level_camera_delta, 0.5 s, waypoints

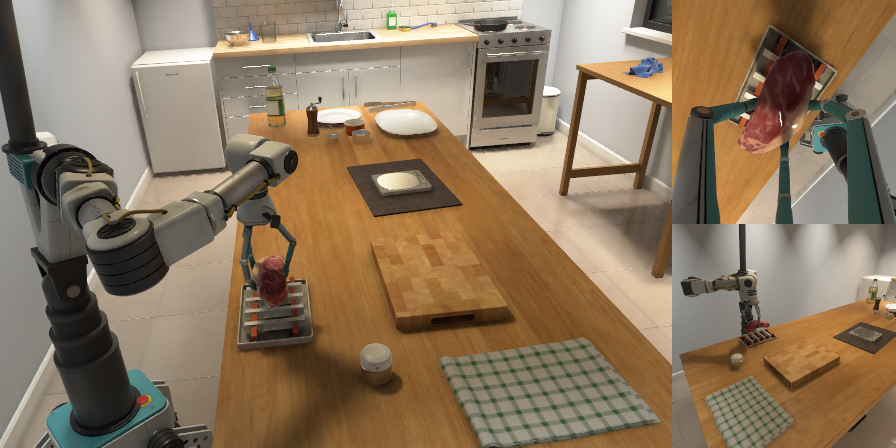R -193 669 1022, -1 100 0, -99 -1 -11, 68, tips 0 -44 201, 32 21 201, -33 20 202. Base. Camera 783, -2 47 88, 100 4 0

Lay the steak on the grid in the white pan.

R500558500500500499485t500508499i491493499m509494499 B500500500
